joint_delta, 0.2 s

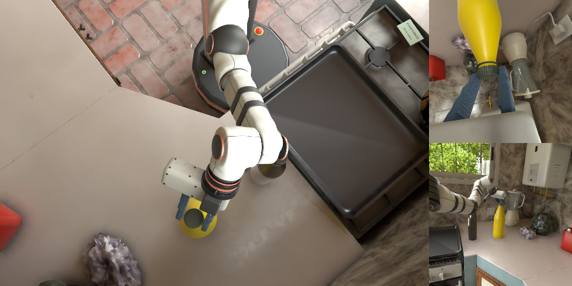R joints 55 39 59 -2 -85 35, 509 -600 294, 30 -58 -75, 88 47 -1, 44. Torso joints 930. Camera 510 -570 1030, -15 12 -98, 62 78 0

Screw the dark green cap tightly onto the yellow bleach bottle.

R497502505507497503511
